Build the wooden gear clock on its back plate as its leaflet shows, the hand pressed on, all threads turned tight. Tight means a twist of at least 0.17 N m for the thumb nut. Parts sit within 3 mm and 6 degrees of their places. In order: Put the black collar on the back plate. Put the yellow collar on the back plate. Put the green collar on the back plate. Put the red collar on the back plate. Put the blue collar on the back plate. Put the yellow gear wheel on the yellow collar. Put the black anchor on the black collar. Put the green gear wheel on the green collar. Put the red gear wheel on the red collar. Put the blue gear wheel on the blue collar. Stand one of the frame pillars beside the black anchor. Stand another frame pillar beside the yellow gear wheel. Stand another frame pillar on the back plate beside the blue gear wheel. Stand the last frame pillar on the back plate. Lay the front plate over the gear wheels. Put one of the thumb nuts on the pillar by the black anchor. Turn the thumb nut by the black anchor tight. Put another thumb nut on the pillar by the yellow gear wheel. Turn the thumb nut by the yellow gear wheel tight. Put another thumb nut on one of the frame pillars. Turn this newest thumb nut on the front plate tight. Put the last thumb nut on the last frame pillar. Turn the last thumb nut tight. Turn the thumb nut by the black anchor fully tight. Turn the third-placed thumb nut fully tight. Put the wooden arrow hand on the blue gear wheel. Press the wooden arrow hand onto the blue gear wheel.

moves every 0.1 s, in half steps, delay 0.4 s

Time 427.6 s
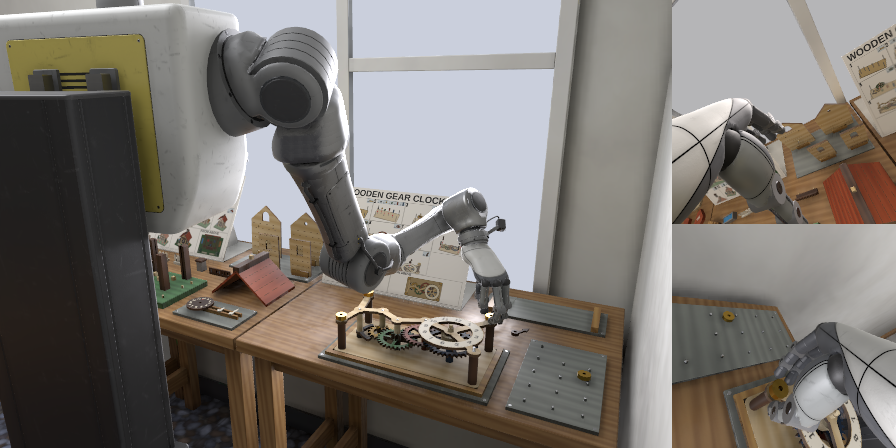C517 R578629497500600500527500404029t515528634i525574636m507573635r489544570e503588466 L427561593500600500467500406104t509510633i525388635m506387635r489387631e331493550

R500498496502378499500e543526337
R500500496502380499500e576506323
R500502494501378502500
R500500496503378503500e581470356
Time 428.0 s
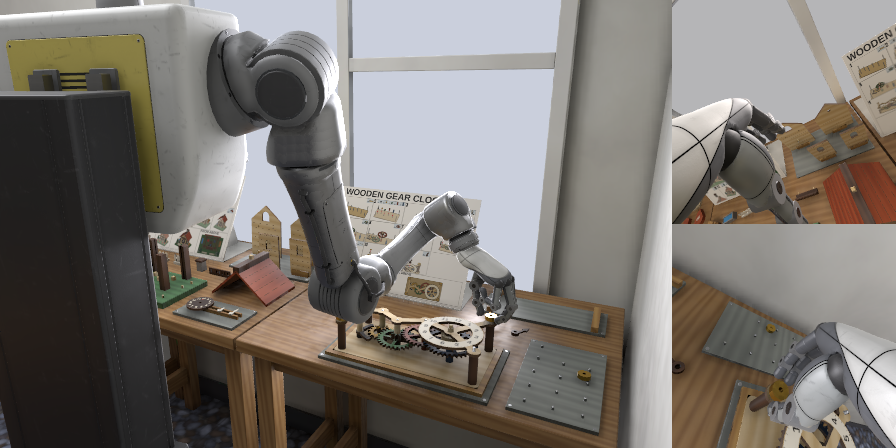C517 R578629497500600500584500445029t515528634i525573636m507573635r489543571e498597444 L426561593500600500467500406104t509510633i525388635m507387635r489387631e331493550

R501498497503380503500
R499498498503380503500
R499496498503378503500
R501496497503378503500
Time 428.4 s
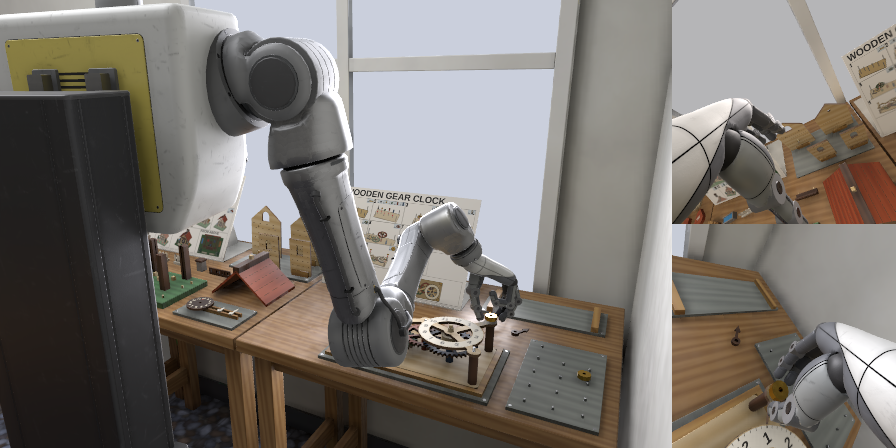C517 R578629497500600499593500537029t515528634i525573636m507573635r489543572e514596411 L427561593500600500467500406104t509510633i525388635m506387635r489387631e331493550

R503496497503380503500
R504496498503380503500e642358508
R506494498502382504500e612386551
R504492500502382504500
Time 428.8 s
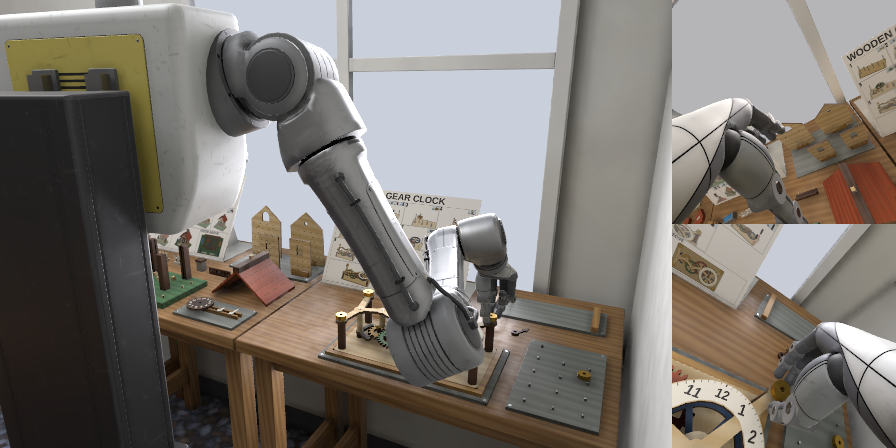C517 R577629497501600498533501594029t515528634i525573636m507573635r489543572e539578392 L427561593500600500467500406104t509510633i525388635m506387635r489387631e331493550

R503490501502380504500
R499490503502378504500
R499490503499378503500
R499492503499380503500
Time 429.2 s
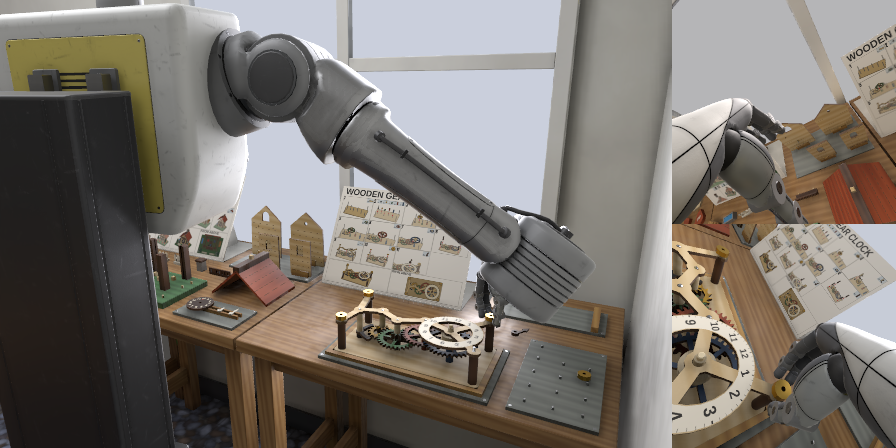C517 R578630496501600499461502592029t515528634i525573636m507573635r489543572e561556398 L427561593500600500467500406104t509510633i525388635m507387635r489387631e331493550

R499492503496380502500
R498494501498380501500
R496494502497378499500e496486604
R498494501497394499500e500476582
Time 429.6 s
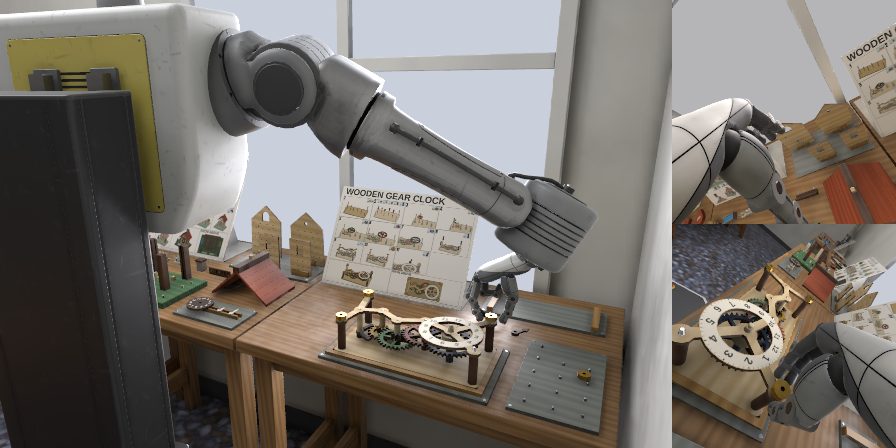C517 R578629497501600501402501522029t515528634i525574636m507573635r489543572e566553421 L427561593500600500467500406104t509510633i525388635m507387635r489387631e331493550

R498492501497436499500
R500494500497476499500
hold
hold
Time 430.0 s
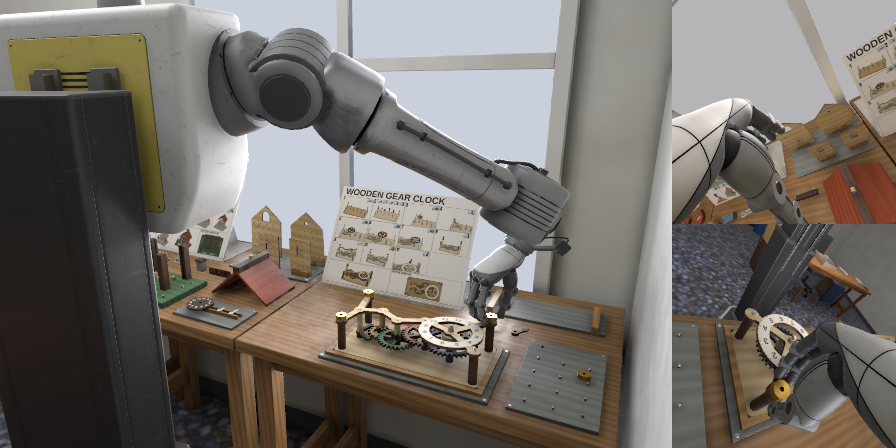C517 R578629497500600501418500443029t515528634i525573636m507573635r489543572e566550439 L427561593500600500467500406104t509510633i525388635m506387635r489387631e331493550

hold
R497496499i500498500m500499500
Rt501504500i500494500m500495500
Ri500494500
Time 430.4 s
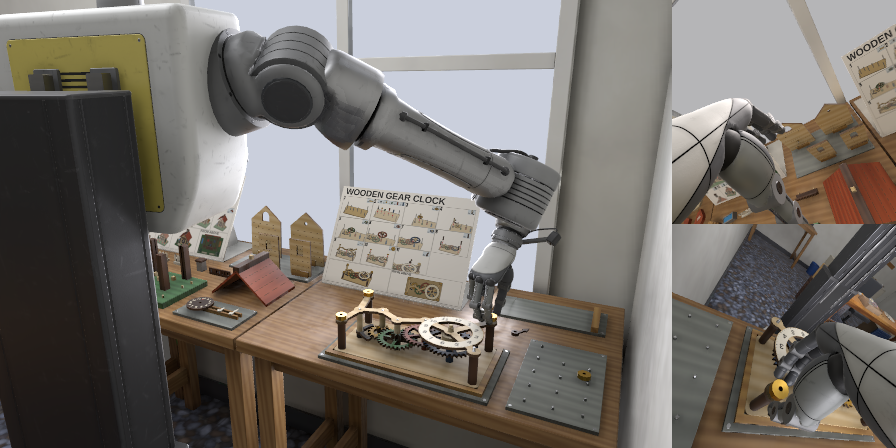C517 R578629497500600500424500435029t515528634i525573636m507573635r489543572e566549442 L427561593500600500467500406104t509510633i525388635m506387635r489387631e331493550

Rt501504501i500493500m500494500
Rt501504500i500498499m500499499
Rt501504500
Rt500502499i500496499m500498499
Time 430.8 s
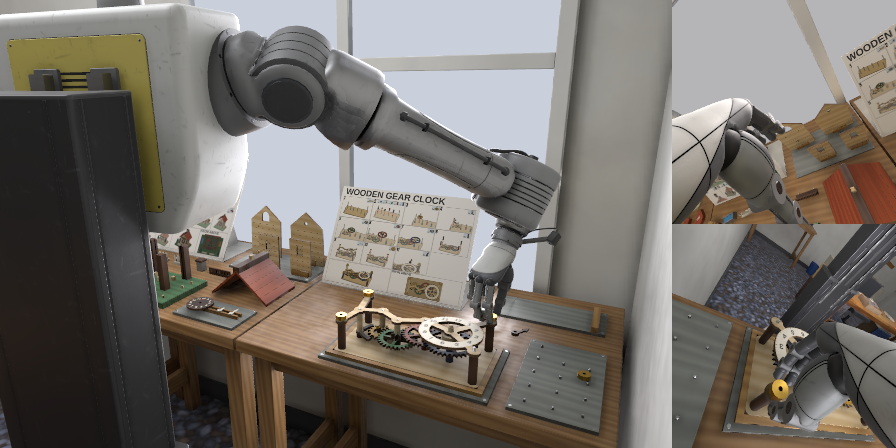C517 R578629497500600499424500435021t515531634i526569636m507569636r489543572e566549442 L427561593500600500467500406104t509510633i525388635m506387635r489387631e331493550

Rt501509497i499492498m499493498r500501498
Rt501515495i498488497m499490497r500500497
Rt502520494i498487496m499488496r500500497
R497498499500502500500t502519494r500500497
R497498499502532499500t501519494m500490496r500500497
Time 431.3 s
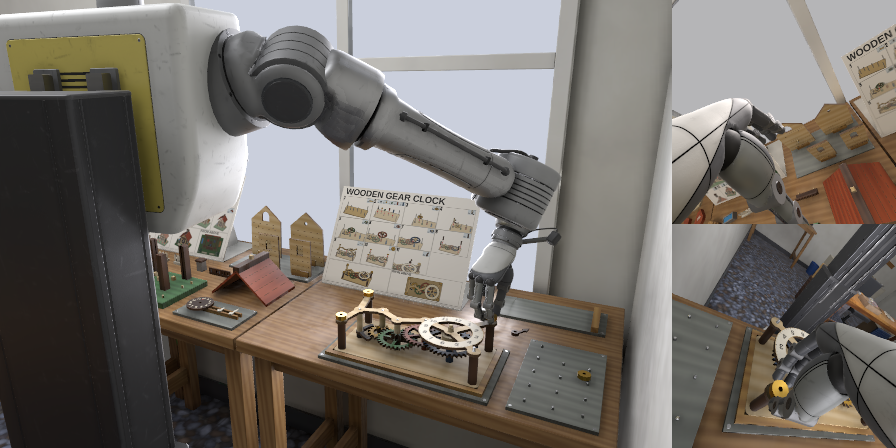C517 R578629497500600499424500435018t516533634i526567636m507569635r489543571e566549442 L427561593500600500467500406104t509510633i525388635m506387635r489387631e331493550

R499498498502576499500t501519494r500500497
R501498497502604499500t501519494r500500497
R500498496500614500500t501519494r500501497
R500498496500616500500t501519494r500501497e506500406
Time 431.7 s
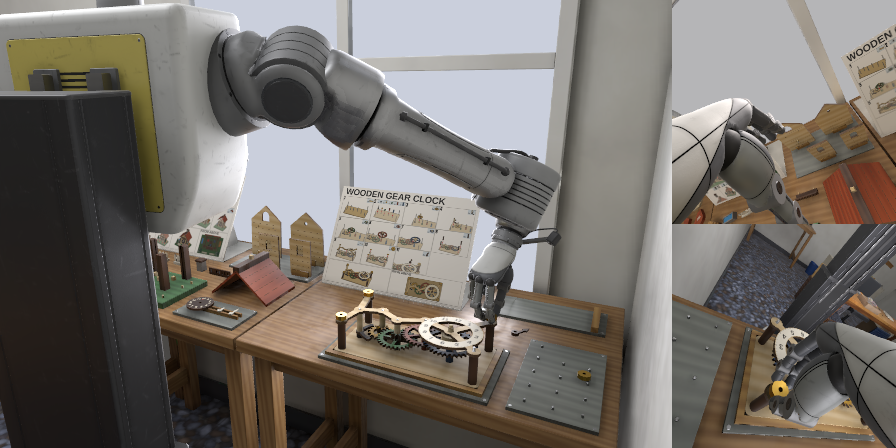C517 R578629497501600500415500447015t516534634i527565636m507566635r489543567e566549441 L427561593500600500467500406104t509510633i525388635m506387635r489387631e331493550

R500498496503616501500t501519493r500501497
R498498496502614499500t501519493
R498498496502614499500t501519494r500501498
R500500496502616499500t501518494
